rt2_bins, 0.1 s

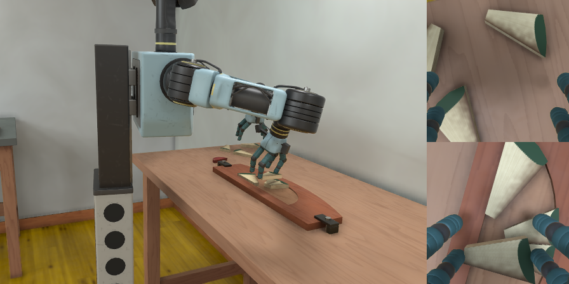R 375 -32 77, -16 30 -94, 89 46 -1, 61, tips 19 -39 131, 19 39 131, -19 40 131, -19 -40 131. L 529 490 76, 1 35 -94, 100 -5 -1, 105, tips 19 61 131, 19 -61 131, -19 -60 131, -19 60 131. Base. Camera -138 -1192 453, 27 94 -22, 96 -27 3

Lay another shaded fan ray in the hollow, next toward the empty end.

0 137 124 126 128 128 102 114 128 128 128 128 128 128 128 128 128 128 128 128 133 144 125 128 128 119 15 128 128 128 128 128 128 128 128 128 128 128 128 128 128 128
